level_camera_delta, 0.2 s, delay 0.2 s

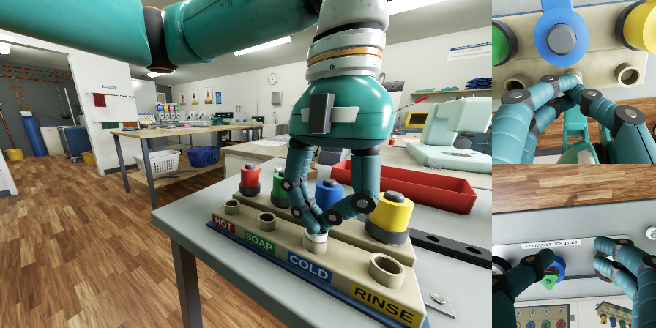R 447 45 -135, 1 100 0, -79 1 62, 40, tips 0 -29 146, 12 28 147, -12 28 146. L 88 115 168, 1 100 -1, 71 -1 -71, 0, tips 0 4 145, 12 -5 146, -12 -3 146. Base. Camera 187, 0 28 96, 100 0 0

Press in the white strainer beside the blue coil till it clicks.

R500500500500500500501t500500500i500500500m500499500 L500511499t500479487i500515492m500517491 B500500500
